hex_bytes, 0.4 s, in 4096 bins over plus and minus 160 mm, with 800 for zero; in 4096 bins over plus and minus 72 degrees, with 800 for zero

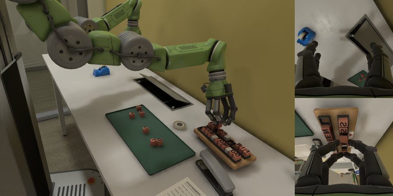R 295 410 603, 20 88 -42, 90 1 43, 15, tips 18 -15 146, 18 16 147, -18 7 144, -18 -8 143. L -67 342 1150, 0 100 0, 95 0 -31, 126, tips 18 74 147, 18 -74 147, -18 -74 147, -18 74 147. Base. Camera 504, 3 48 88, 100 -6 0

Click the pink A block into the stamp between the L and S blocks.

8467FC86C800800800FF78008937B180071977A80072D7828008D8791800800800800800800000800800800800800800800800800800800800800800800
